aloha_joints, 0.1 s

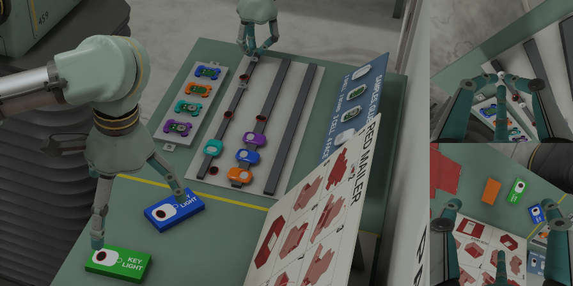R joints 114 63 -99 95 -123 126 78, 464 -410 221, 0 0 -100, 0 100 0, 142, tips 0 -82 147, 71 41 147, -71 41 147. L joints 84 61 -92 114 -128 102 26, 434 314 34, 0 0 -100, 100 7 0, 14, tips 0 15 147, 13 -7 147, -13 -7 146. Torso joints 293. Camera 821 -1009 946, -26 70 -66, 93 36 2
[1.461, 1.059, -1.605, 1.996, -2.225, 1.775, 0.460, 0.10, 0.000, 0.015, 0.147, 0.013, -0.007, 0.147, -0.013, -0.007, 0.146, 1.992, 1.107, -1.732, 1.666, -2.144, 2.207, 1.357, 1.00, 0.000, -0.082, 0.147, 0.071, 0.041, 0.147, -0.071, 0.041, 0.147, 0.293]

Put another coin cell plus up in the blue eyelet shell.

[1.452, 1.057, -1.607, 1.994, -2.230, 1.766, 0.462, 0.10, 0.000, 0.014, 0.146, 0.013, -0.007, 0.146, -0.014, -0.007, 0.147, 1.992, 1.107, -1.732, 1.666, -2.144, 2.207, 1.357, 1.00, 0.000, -0.082, 0.147, 0.071, 0.041, 0.147, -0.071, 0.041, 0.147, 0.293]
